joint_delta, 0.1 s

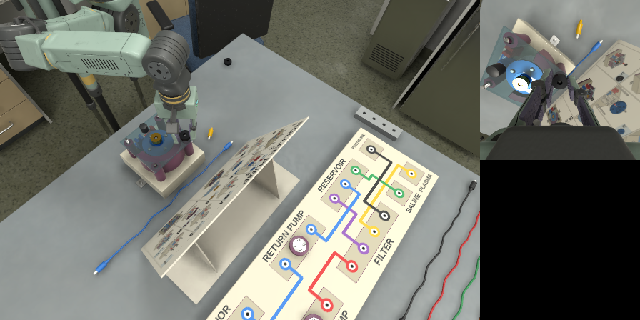R joints 68 116 -78 90 -63 101 77, 703 -146 144, 0 0 -100, 75 66 0, 26. Torso joints 601. Base. Camera 1075 -373 783, -30 37 -88, 74 67 3

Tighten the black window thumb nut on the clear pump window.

R502508491501508491771474 B500500500
